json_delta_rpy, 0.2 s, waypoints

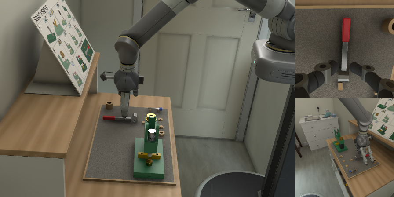R 640 203 825, 0 -2 -100, 11 -99 2, 20, tips 0 -24 175, 30 118 163, 0 19 176, -30 122 159. Camera 389 1464 1546, 11 -88 -46, -98 -17 7

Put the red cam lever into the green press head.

{"arm": {"position": {"x": 0.0, "y": 0.5, "z": -26.0}, "rotation": {"roll": 0.1, "pitch": -0.1, "yaw": 0.3}, "grip": 0.10, "thumb": {"thumb_x": 0.0, "thumb_y": 1.4, "thumb_z": 0.1}, "index": {"index_x": 0.0, "index_y": 4.9, "index_z": -4.9}, "middle": {"middle_x": 0.0, "middle_y": -0.5, "middle_z": 0.7}, "ring": {"ring_x": 0.0, "ring_y": 0.5, "ring_z": -0.6}}}
